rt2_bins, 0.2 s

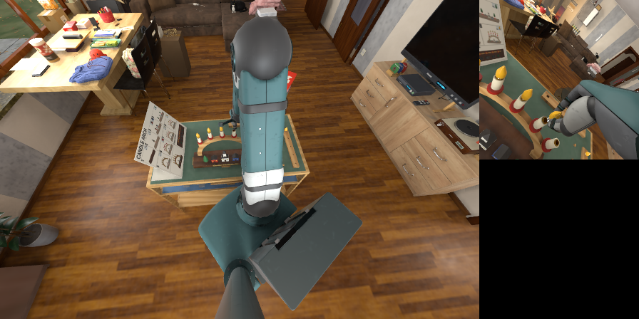R 459 -216 1055, 3 -1 -100, 86 -51 3, 4, tips 15 33 124, 16 59 126, 6 45 64. Base. Camera -9 131 1709, 38 -31 -87, -63 -77 0

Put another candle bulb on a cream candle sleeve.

0 128 129 128 127 127 128 255 128 128 128 128 128 128 128 128 128 128 128 128
